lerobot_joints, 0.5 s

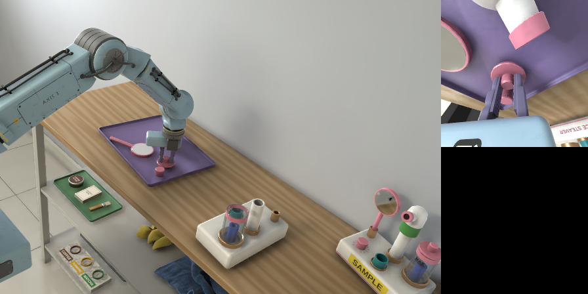R joints -3 61 -3 74 -10 54 115, 691 16 30, 0 0 -100, 77 -64 0, 20. Torso joints 542. Base. Camera -111 -779 818, 67 51 -53, 68 -72 17
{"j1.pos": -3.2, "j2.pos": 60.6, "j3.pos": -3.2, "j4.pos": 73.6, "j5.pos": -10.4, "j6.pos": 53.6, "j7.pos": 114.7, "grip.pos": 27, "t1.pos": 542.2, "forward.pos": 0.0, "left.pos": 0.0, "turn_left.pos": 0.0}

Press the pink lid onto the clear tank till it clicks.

{"j1.pos": -2.0, "j2.pos": 57.5, "j3.pos": -3.4, "j4.pos": 75.5, "j5.pos": -10.7, "j6.pos": 55.1, "j7.pos": 112.9, "grip.pos": 16, "t1.pos": 542.2, "forward.pos": 0.0, "left.pos": 0.0, "turn_left.pos": 0.0}
